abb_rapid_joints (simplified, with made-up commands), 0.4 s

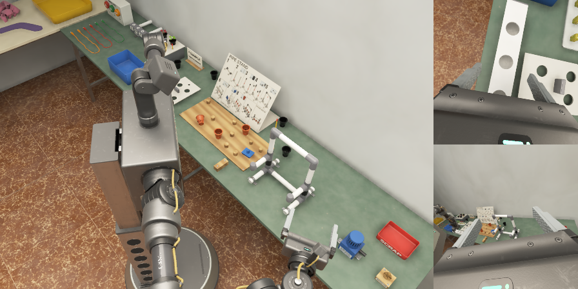R joints 48 97 -36 106 -11 49 -82, 478 -429 1411, 51 85 -11, 85 -52 -7, 110. L joints 36 89 -122 79 -20 -17 32, 10 817 845, -27 45 -85, 85 52 0, 99. Torso joints 868. Base. Camera 149 -856 2294, 10 64 -76, 99 -15 0
T_ROB_R: MoveAbsJ [47.9,96.9,-36.4,105.9,-10.6,48.8,-81.5], v10, fine, tool0;
T_ROB_R: g_MoveTo 110.0;
T_ROB_L: MoveAbsJ [35.6,89.1,-122.1,79.0,-20.2,-17.3,32.3], v10, fine, tool0;
T_ROB_L: g_MoveTo 99.3;
Set_torso [868.1];
Set_base [0.0,0.0,0.0];

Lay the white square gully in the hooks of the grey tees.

T_ROB_R: MoveAbsJ [47.9,96.9,-36.5,105.9,-10.5,48.8,-81.5], v10, fine, tool0;
T_ROB_L: MoveAbsJ [34.0,87.0,-123.1,76.6,-18.3,-16.2,33.5], v30, fine, tool0;
